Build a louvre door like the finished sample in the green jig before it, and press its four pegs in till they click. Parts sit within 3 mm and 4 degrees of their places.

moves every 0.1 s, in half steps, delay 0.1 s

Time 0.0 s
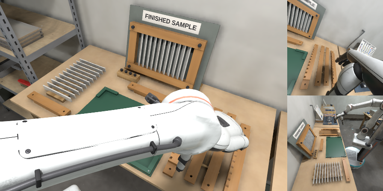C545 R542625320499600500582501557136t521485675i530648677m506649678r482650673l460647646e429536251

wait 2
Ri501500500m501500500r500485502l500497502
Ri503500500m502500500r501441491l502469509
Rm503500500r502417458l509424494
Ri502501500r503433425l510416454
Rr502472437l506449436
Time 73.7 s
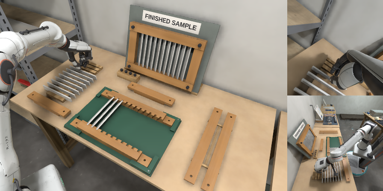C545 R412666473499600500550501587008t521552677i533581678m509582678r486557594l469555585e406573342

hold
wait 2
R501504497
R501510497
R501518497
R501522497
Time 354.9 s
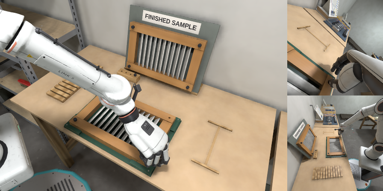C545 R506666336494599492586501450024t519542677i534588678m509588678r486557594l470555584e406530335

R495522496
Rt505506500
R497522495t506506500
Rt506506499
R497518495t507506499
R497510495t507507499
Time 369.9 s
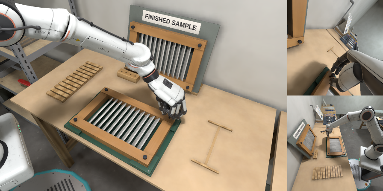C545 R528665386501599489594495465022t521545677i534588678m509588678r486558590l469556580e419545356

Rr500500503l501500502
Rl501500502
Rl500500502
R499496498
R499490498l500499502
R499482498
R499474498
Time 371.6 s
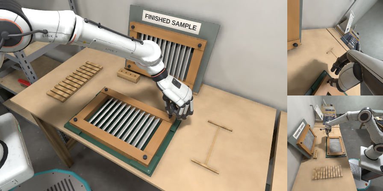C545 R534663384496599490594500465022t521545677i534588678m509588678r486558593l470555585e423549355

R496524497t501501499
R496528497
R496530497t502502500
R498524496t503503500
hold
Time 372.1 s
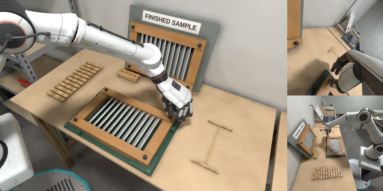C545 R534667385495599491594501465024t519543677i534588678m509588678r486558593l470555585e424550356

Rt504504500
R498514496t504505500
hold
Rt505505499
R500510496t505505499
R500502496t505505499
R501490497t505506499
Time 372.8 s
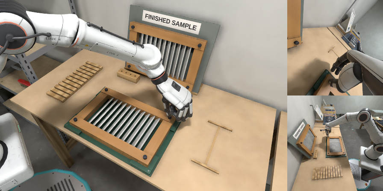C545 R534667384495599491594501465023t521544677i534588678m509588678r486558593l470555585e424550355

R501474497
R502464499
R502466499t499501500
R499482498t497497501
hold
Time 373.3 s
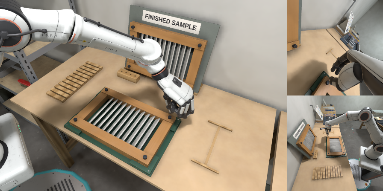C545 R535661384496599490594500465019t523548676i534588678m509588678r486558593l470555585e422548354

R497498499t498497500
hold
hold
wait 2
Rt500494502i500509503m500495497
Rt499476504i497528504m498480479
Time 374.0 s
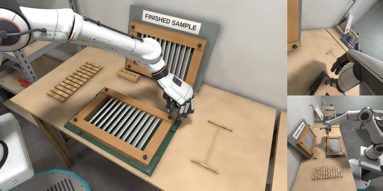C545 R534661384496599490594500465024t521543677i534590679m509587677r486558593l470555585e422548354

Rt500459502i494544501m499475454
Rt501454498i490546496m501484443
Rt501467496i493531494m502497457
Rt500480496i494513496m501500479
Rm500499492
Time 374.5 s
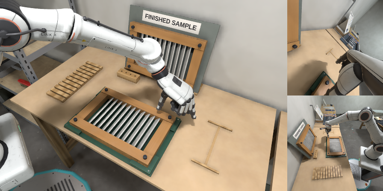C545 R534661384496599490594500465094t522488676i523645678m509563609r486558593l470555585e422548354

Rm500499496
Rt500503501i500496501
R492498502t500509501i500490501
R483498506t500514501i500488501
R471498515t500512500i500490499
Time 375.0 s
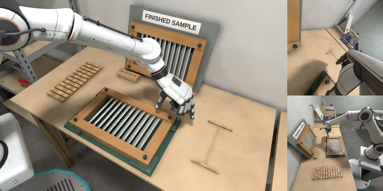C545 R533661385496599490594500465083t522495677i522635679m509562606r486558593l470555585e421547355

R461498520502502499500t500511500i500490500
R452498525t500512500i500489500
R447498527503502501500t500513500i500488500
R445500528t500511500i500490500
R447500527t500510500i500489494
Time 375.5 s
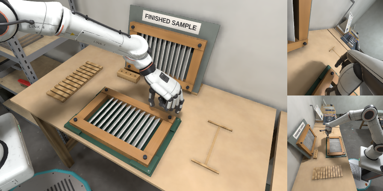C545 R520661392497600492593500464055t522514677i522618678m509562606r486558593l470555585e414542356

R447498527502502499500t500509495i500488487
R447498527t500509489i501488480
R444498526503502501500t501509484i502490485
R447500527t500504491i502490493
R445500528503502501500t501505489i501490499
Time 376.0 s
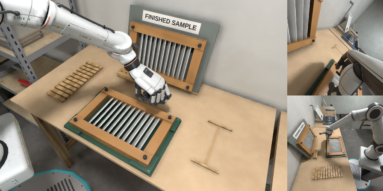C545 R506660400498600494593500462030t522529662i524598657m509562606r486558593l470555585e407538358

R447500527t502509493i501495500
R446498525t502511495i501496500
R447498527503502501500t501509498
R448500526t500506499
R447500527t499496499i500498499
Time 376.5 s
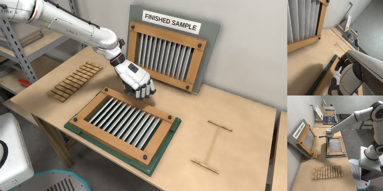C545 R492661408499600495592499461013t524541654i525590657m509561605r486558593l470555585e400535360

R445498528501502502500t500499499i500495498m500500497r500500497l500501497
R447498527503502501500t500502501i499500500m500501500r500499501l500501500
R446500525t501503500i500499500m500501500r500500501
R447500525503500501500t501503501i500503501m500500502r500500502l500499502
R447498527503502501500t500501500
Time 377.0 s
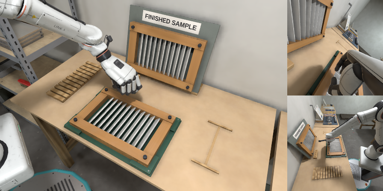C545 R477661416499600497592499460012t524542655i525589656m509562605r486557594l470556585e394533362

R445498528
R447498527503502501500
R447498525
R447498525
R447500527503500501500
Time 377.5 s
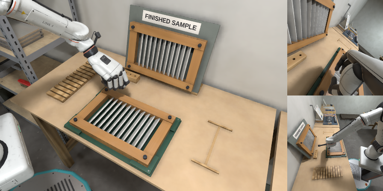C545 R463661424500600498591500458012t524543655i525591657m509562605r486557594l469555585e388532364

R450502525503502501500
R455504521
R467508515
R479514508501500502500
R490518503
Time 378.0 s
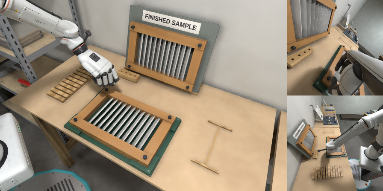C545 R452663429500600499590500457012t524543655i525591657m509562605r486557594l469555585e385533367

R496520500
R499514498
R501508497
hold
hold
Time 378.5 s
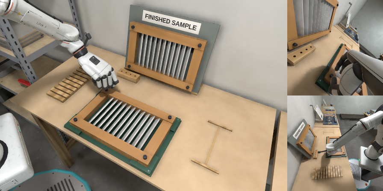C545 R452667430499600499590500457012t524543655i525591657m509562605r486557594l469555585e386534369

hold
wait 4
R498504496
R500512496
R500520496
R501522497
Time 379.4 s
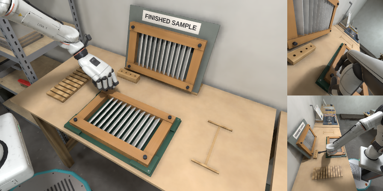C545 R452669429499600499590500457012t524543655i525591657m509562605r486557594l469555585e386535370

R499520498
R499514498
R499510498
R501506497
hold
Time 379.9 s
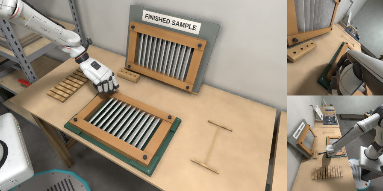C545 R452673429499600499590500457012t524543655i525591657m509562605r486557594l469555585e387537372

hold
R498498496
hold
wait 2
Rt500505500i500495500
hold
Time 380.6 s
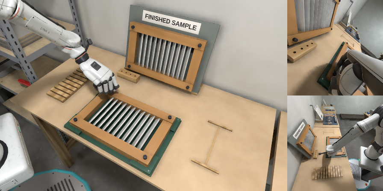C545 R452674429499600499590500457011t524544655i525590657m509562605r486557594l469555585e387537372

Ri500494500
Rt500502500i501494500
Rt500502500i501494500
Rt500503500i500500499
Rt500503500
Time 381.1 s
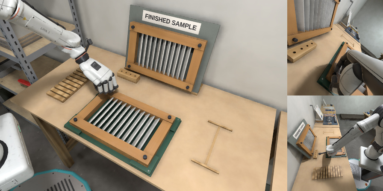C545 R452674429499600500590500457002t524549655i525584657m509562605r486557594l469555585e387537372

Rt500500499i500497498
Rt501502498i501493498m500500497r500500498l501501498
Rt501505497i502491497m500499495r500500496l501501496
Ri502491497r500500496
R499496498t501506498m500500495r500500496l501501496
R499494498m500500495r500500496l501501496
